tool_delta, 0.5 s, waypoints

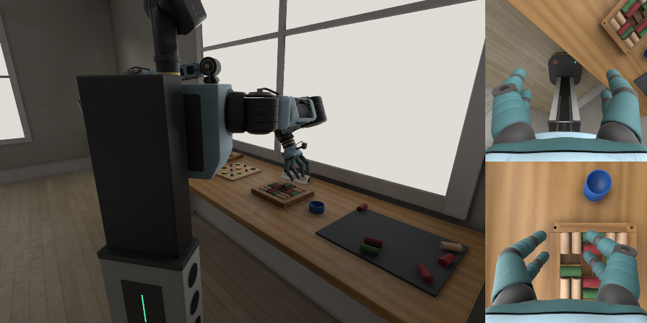R 255 390 1061, 32 87 -38, -77 0 -64, 55, tips 19 -36 131, 19 36 131, -19 36 131, -19 -36 131. L -118 161 997, 0 100 0, 98 0 -21, 112, tips 19 66 131, 19 -66 131, -19 -66 131, -19 66 131. Base. Camera 1283, 0 29 96, 100 0 0

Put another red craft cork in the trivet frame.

R674460595499500500501t500500500i500501500m500500500r500500500 L500501500500500500500 B500500500
